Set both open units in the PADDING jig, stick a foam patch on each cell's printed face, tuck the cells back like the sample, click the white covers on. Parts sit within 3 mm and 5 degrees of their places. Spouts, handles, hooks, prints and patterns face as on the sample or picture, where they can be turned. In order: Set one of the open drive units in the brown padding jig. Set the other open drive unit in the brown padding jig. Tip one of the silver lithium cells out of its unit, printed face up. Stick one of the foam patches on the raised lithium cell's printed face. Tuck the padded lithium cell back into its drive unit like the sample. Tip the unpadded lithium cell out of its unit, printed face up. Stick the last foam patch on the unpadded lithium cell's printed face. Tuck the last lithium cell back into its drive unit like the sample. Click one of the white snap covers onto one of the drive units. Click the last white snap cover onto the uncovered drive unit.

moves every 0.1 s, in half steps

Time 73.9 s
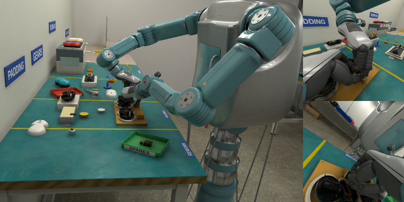C518 R487593544518598496597482482005t514536624i515568625m507545563e496524594 L485595541511573567598503480012t515473624i515435626m507456566e535561438

R502500501i499504500
R502496501i499504500
R506496500i499504500
R513496498i500504500
R514500496i501504500
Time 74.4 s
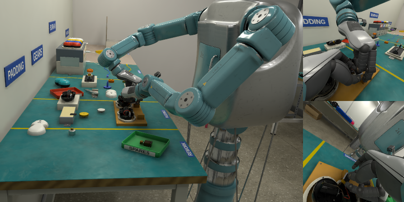C518 R489592543518598496597482482005t515539623i514574625m507545563e497524595 L485595541511573567598503480012t515473624i515435626m507456566e535561438

R509506498i501504500
Ri502504500
R504504501i502504500 L500500500
R500494508i502503500 L498496499494504505500
R494478519497496497500i502502500 L496490501487514509500
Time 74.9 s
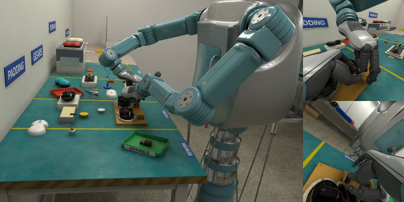C518 R489591544518598496597481482008t515539623i517580625m507545563e497524596 L485595541511576565597505478012t515473624i515435626m507456566e535561438

R478468539487488494500i502501500 L490486505477526514500
R457472567474478490500i502500500 L488486507470536516500
R445482580469472486500i502500500e495492494 L485488508466542517500
R446496576469472486500i502500500e488498478 L486490506465544519500t499495499i501506498
R461502553478478491500i502500500 L486490506465546519500t499494499i501507498
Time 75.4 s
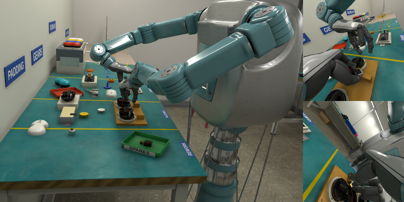C518 R479586559529593479596471505008t515539623i520580625m507545563e497522596 L482593541515591539585508447012t515473624i515435626m507456566e519545441

R484502526 L488490507465544519500t499495499i501506498m500500499
R496502507498496499500 L489492507468544522500t500493499i501507498e476454539
L496496507475544528500t501495499i501505499e489476530
L500498506480544534500i501506499e498494520
L500500506481544534500i501505499m500500501e500498515
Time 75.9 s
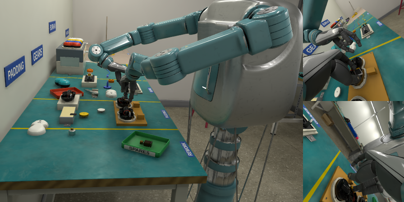C518 R477586562532592476595470511008t515539623i521580625m507545563e496522594 L479592542500600508551507414012t515473624i516435626m507456565e513535449

L502500507481544534500e504504516
L500500506481544536500e503502511
L501500504484542533500e503506509
L501500504485538529500
L501500502490526520500
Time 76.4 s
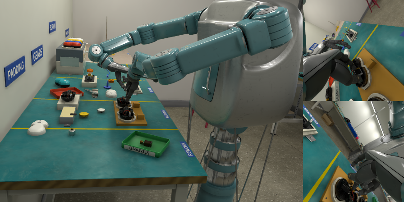C518 R477586562532592476595470511008t515539623i521580625m507545563e496522594 L478591543472596498515502401012t515473624i516435626m507456566e514535451

L501500502495512509500
hold
L500500500
hold
hold
hold
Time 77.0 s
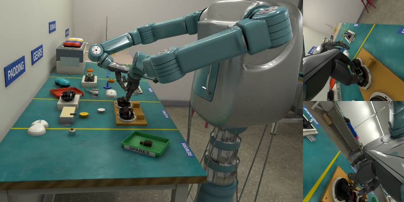C518 R477586562532592476595470511008t515539623i521580625m507545563e496522595 L478592543470595498512501401012t515473624i516435626m507456566e514534452

hold
L501500498500502506500e506512493
L502500499503506511500e510522488
L505500497506510516500e512528481
L505500497507512519500
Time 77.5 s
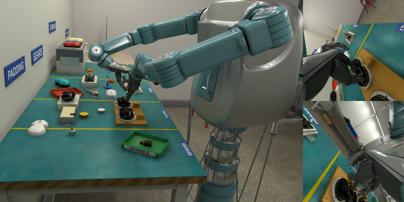C518 R477586562532592476595470511008t515539623i521580625m507545563e496522594 L479591543463593501508504400012t515473624i516435626m507456566e515538449

L504502495506512521500
L504502495506514523500
L503502497506514523500
L505504497506512521500
L506506495506512521500
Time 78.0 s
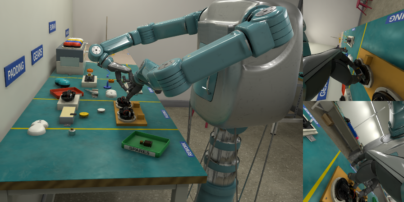C518 R477586562532592476595470511008t515539623i521580625m507545563e496522595 L479591542446584511495510401012t515472624i516435626m507456566e517542443

L504506495506512521500e521528479
L501504496507510519500
L501504496504508514500e519524487
hold
L500500500501502502500
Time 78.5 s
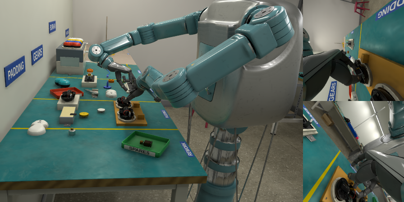C518 R477586562532592476595470511008t515539623i521580625m507545563e496522594 L479592541437575519485513402012t515472624i516435626m507456566e522548440

hold
hold
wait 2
L500502500499498498500
L499502502499496496500
L499504504498498499500
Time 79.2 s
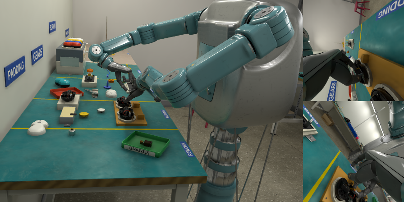C518 R477586562532592476595470511008t515539623i521580625m507545563e496522594 L479592542437575519486513402012t515472624i516435626m507456566e522548440

L499506502496498507500
L504504501495498515500
L506504502498500522500
L506504502496500526500
L508504502496500528500
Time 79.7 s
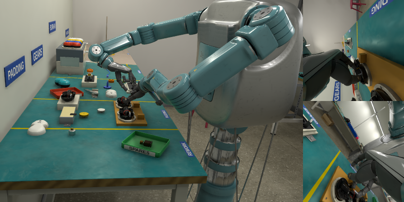C518 R477586562532592476595470511008t515539623i521580625m507545563e496522594 L480593542427566516486508401012t515472624i516435626m507456566e526553441

L508504502494500525500
L506506500496500522500
L504508501497500516500
L502508499498500512500
L502508499
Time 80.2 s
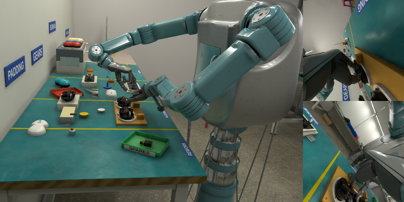C518 R477586562532592476595470511008t515539623i521580625m507545563e496522594 L481594542416552514485502401012t515472624i516435626m507456566e532559442

L502506499
hold
hold
hold
L500502500
L501504498
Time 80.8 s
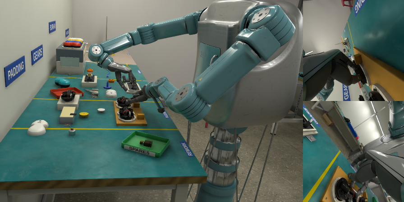C518 R477586562532592476595470511008t515539623i521580625m507545563e496522594 L481595542416552514485502401012t515472624i516435626m507456566e533560442

hold
hold
hold
Lt501498500i500503499
Lt501500500i500501500
Lt500501500i500499500
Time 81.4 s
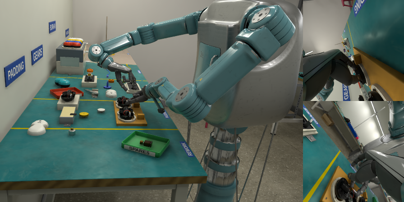C518 R477586562532592476595470511008t515539623i521580625m507545563e496522594 L481596542416552514485502401012t515473624i516435626m507456566e533560442

Lt500502500i500498500
Lt500503500i500497500
Lt500504500i500496500
Lt500510500i500489500m500500502
Lt501511500i500488500m500501505
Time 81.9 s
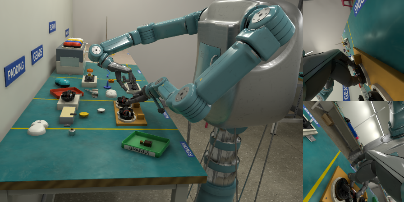C518 R477586562532592476595470511008t515539623i521580625m507545563e496522594 L481595542416552514485502401020t514478624i515429625m507456567e533560442

Lt502511500i500488500m499500506
Lt502508500m499500505
Lt502505500i500496499
Lt501499500i500499500m500500502
Lt500495500i500502500
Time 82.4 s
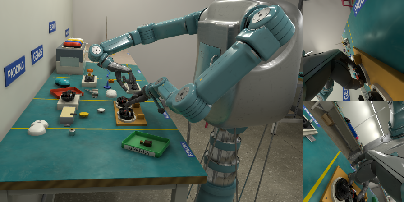C518 R477586562532592476595470511008t515539623i521580625m507545563e496522594 L481596542416552514485502401034t515487624i515420625m506456574e533560442

Lt500489500i500507500m500500499
Lm500500497
Lt501492499i501507499
Lt502494499m500500497
L499500502m500500497
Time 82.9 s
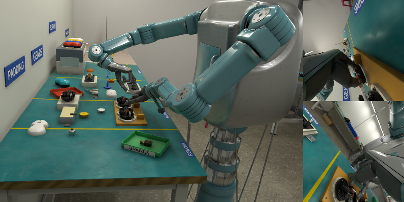C518 R477586562532592476595470511008t515539623i521580625m507545563e496522594 L481596542416552514485502401024t514481624i515426625m506456570e533560442

L499492502m500500497
L499478502m500500497
L499464502t501497500m500500497
L500458500t500505501i500497501m500500506
L500464500m500500506
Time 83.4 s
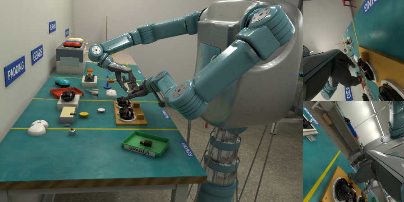C518 R477586562532592476595470511008t515539623i521580625m507545563e496522595 L481589542416552514485502401020t515477624i516428624m506456568e531558441

L500482500m500500506
Lm500500503
hold
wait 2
R497498491501500504500t500491501i494496500m500499511 L502500488501496498500t500501500i499498500
R490498478501500511500i494490500 L504498474500492494500
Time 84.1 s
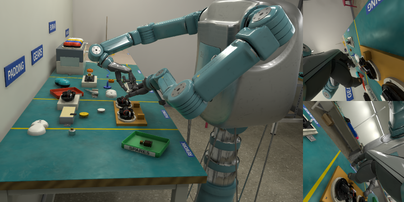C518 R477586562532592476595470511008t515539623i521580625m507544563e496522595 L481587542416552514485502401025t515481624i516425625m506457574e530557440

R479498460502500521500i495489500 L505496449500486487500
R467498442503500530500i499489500 L507494429499482481500t500501500
R460498425505502539500t500501500i500499500 L510496409499478477500e509498436
R455498413505502545500t501506499i501497499m500500499 L511500399499476477500e512496431
R452500408506500550500t500499500i500496500m500500501 L510506403499478481500e518496432
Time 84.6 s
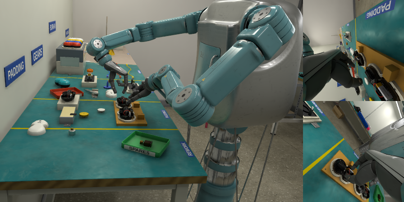C518 R467586546502598480600500510009t515532624i515569625m507544574e493519591 L484586521425566500503502400027t515482624i515423625m506456575e532557426

R450500408506500550500t500501499i500495499m499500500 L508512417500484487500
R452500408505500547500t501505498i501492498m500500498 L505512441500492494500
R452500408505500547500t500498500i500498500m500500501 L504510466499496496500
R452502408504502549500t500500501i500499500m500500501e479488444 L503506484
R452504410504502549500t500503499i500496499m500500498
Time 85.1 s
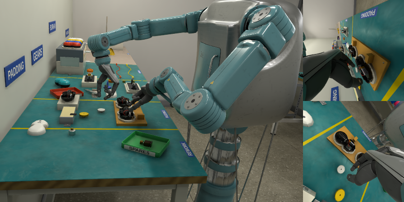C518 R452586521460590485590542511005t515533623i516562625m506543574e488517578 L485589507430571494511502401028t515482624i515423625m506456575e536556416

R451508412505500545500t500497501i499501501m500500501
R452514415505500539500t500501500i500499500m500500501
R459524427504500528500t499495501i499503501
R467528442503500518500t500497501
R476526462502500509500
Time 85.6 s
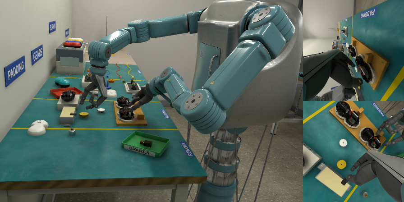C518 R441589502435575488574566513005t515532624i515562625m506543574e486519558 L485589507430571494511502401028t515482624i515423625m506456575e536556416

R485520479499500504500
R494512492
hold
hold
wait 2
R496506501 L500506500t500495500i500505500
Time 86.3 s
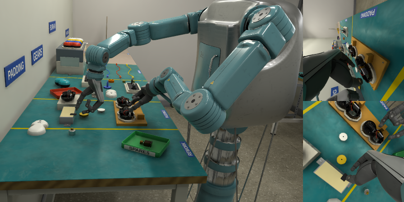C518 R438593498433573488572568512008t515530625i515563625m506543574e487520554 L485589507430571494511502401027t515482624i515424625m506456575e536556416

R490514499 L500514500
R486520498 L502520501t500499500i500502500
R482520497 L502522501t501496499i501504499m500500499
R482514499 L502520501t500499500i500502500m500500499
R484508497 L500516500t500496500i500504500
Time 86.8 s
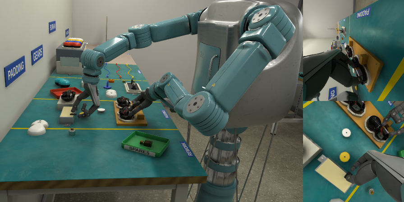C518 R434597497433573488572568512008t515530625i515563625m506543574e488523550 L486594507430571494511502401020t515477624i515429625m506457574e538558416

R486504498 L500510500t501492499i501508499m500500497
R490502497 L500508500t500501500i500499500m500500501
R494500500
Lt500503500
R500500500
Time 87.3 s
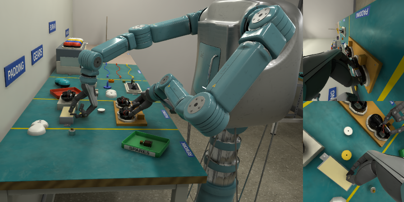C518 R432597497433573488572568512008t515530625i515563625m506543574e488523547 L486595507429571494511502401019t514477624i515429625m506457574e539559416

hold
Li500498501
R502500501t500506500i500496501 Lt501496501i500503501
R504498501
R506498502t500506500i501495500 Lt501495500i501505500
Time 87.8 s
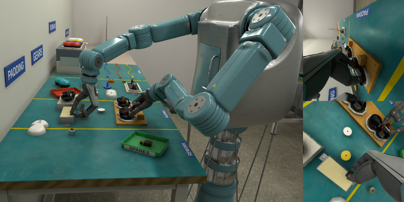C518 R432597497433573488572568512002t515535625i515560626m506543574e488523548 L486595507429571494510502401017t515476625i514430626m506457574e539559416

R506498502t500506500i501493500 Lt501498500i501503500
R504498501t500505500i501493500 Lt501494499i501507499m500500499
Rt500505500i501493500 Lt501490498i502511498m500500497
Rt500502499 Lt501487497i502514497
Rt500506498i501493498m500500499 L499506498498500499500m500500497
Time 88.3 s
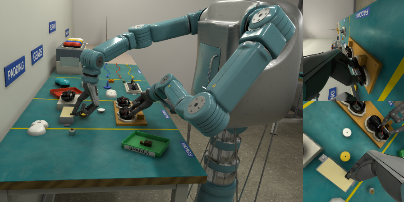C518 R433597497433573488572568512000t515539625i517553626m506543574e488523549 L486595507429571494510502401015t515474625i514431626m506457572e539559416

Rt501510496i501491496m500500497 Lt501488497m500500497
Rt501511496i502490496 Lm500500497
Rt501512496i502490496m500500497 Lm500500497
Rm500500497
Rm500500497 Lm500500497
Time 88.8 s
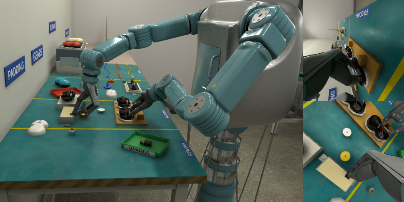C518 R433597497433573488572568512000t515541624i517552625m506544570e488523549 L486595507429570495510502401015t515474625i514431626m506457567e539559416

Rt501510496m500500497
Lm500500497
Rm500500497
L499502498
Rm500500497 L499500498m500499498
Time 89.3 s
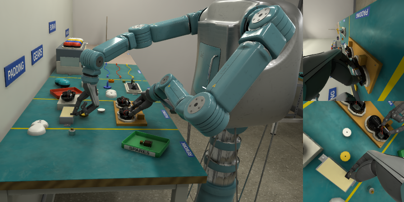C518 R433597497433573488572568512000t515541624i517552625m506544566e488523549 L486595507429570494510502401015t515474624i514431626m506457564e539559416

R498498499 L496494499499500496500
R498496499 L496488499500500492500
R496492499m500501498 L492486500501500482500t501491498i502510498m500499500
R494488498 L492488500504500474500t500494499i501507499m500500501
R492484498 L490490499503500468500m500500502
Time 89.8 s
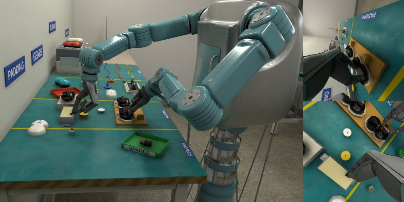C518 R432595497433573488572568512000t515541624i517552625m506544563e488522549 L485593507441580495510502401016t515474625i515430626m506455563e534555416

R494480500 L488492498505498464500m500501503
R495476503501502498500 L486492498506496460500i501508498
R496472507500506494500 L488492498507492456500
R500472513498510487500 L490492499510484453500
R505474518497514482500 L494494498512476453500
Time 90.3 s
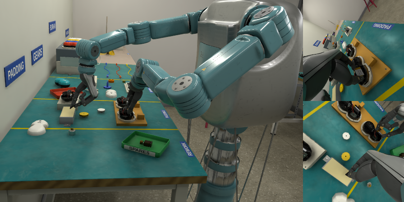C518 R432588499437577491577563508000t515541624i517552625m506545563e487519549 L483591506476597498520503402016t515475625i515431626m506456566e526547417

R506474521497514480500 L499498498515466458500
R505474525498516479500 L501500496517458465500
R507476525497516476500 L504502495518454468500
R513478525497516476500 L504502495517452470500e520520496
R534482525498516479500t502510497e495490532 L506504493517452470500
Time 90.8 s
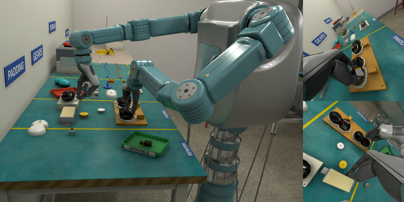C518 R435582505453588497588546494000t515541624i517552625m506545563e486516550 L485591506506599511558505419016t515475625i515431626m506456566e529551418

R560488524498516479500e495496559 L506504493519452472500
R584496525496516478500e500506577 L508504494524454476500
R599502525496516478500e506514583 L511508493532456478500
R605502525498516479500e511516581 L513510491535456481500
R605504525498516479500e514518573 L514510494535456481500t501492498m500500501
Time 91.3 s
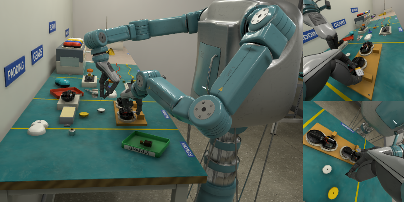C518 R459581512470595500594529480000t515541624i517552625m506545563e486518570 L488593505517590541587507451016t515475625i515431626m506456566e542560415

R604504523496514478500e517518568 L514510494535456481500t501493499
R599506517496514480500e519518556 L514512494532456483500
R587512501498510485500 L514512494527462485500
R574518484 L511510497522472490500
R564522473 L505508497512486493500
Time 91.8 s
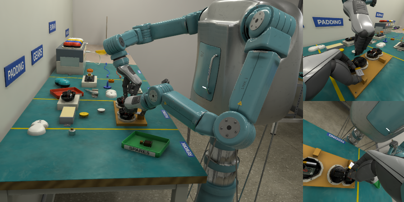C518 R481583514481598500594518472000t515541624i517552625m506545563e490522581 L491595505510575566598503482016t515475625i515431626m506456567e560568416

R557522471499500498500 L500506500505494497500
R543516475 L500504500
R530510484
R515504492t503510496
R505502497
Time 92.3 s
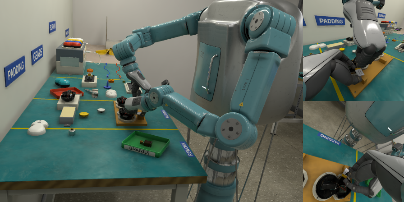C518 R491587508482598500594517472000t516541624i517552625m506545563e491526579 L491595505509573568599502484016t515475625i515431626m506456567e561569416

hold
hold
hold
R500506500
R499510502502498501500 L500502500
R499514502502498499500
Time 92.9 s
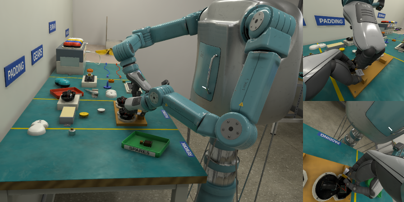C518 R491588508482598500595517472000t516541624i517552625m506545563e491526579 L491595505509573568599502484016t515475625i515431626m506456567e561569416

R499516502499498496500 L500502500
R502514501498498487500
R502508501497498480500
R500506500497498476500
R500506500495500474500
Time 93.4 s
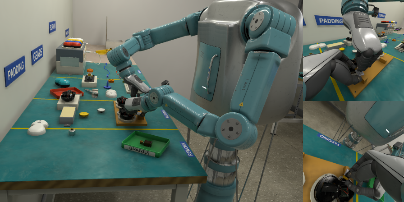C518 R492591508495600498596504474000t516541624i517552625m506545563e492529577 L491596505509573568599502484016t516475625i515431626m506456567e561569416

R498506499496500472500
R496506499495498474500
R496506501495498475500e500510479
R498506501496500478500
R498506499498500485500
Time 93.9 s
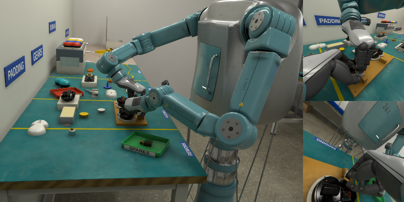C518 R492592508519598494595480475000t516541624i517552626m506545563e492533572 L491596505509573568599502484016t515475625i515431626m506456567e561569416

R500506500
hold
hold
hold
R502504501500498500500
R502504501500496500500
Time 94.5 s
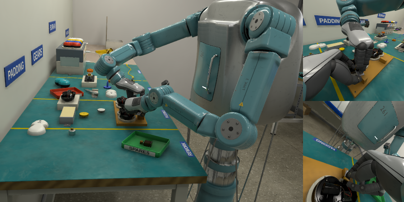C518 R492592508522597494594478475000t516542624i517552626m506545563e492533571 L491596505509573568599502484016t516475625i515431626m506456567e561569416

R502506501
hold
hold
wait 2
R502504501502498501500
hold
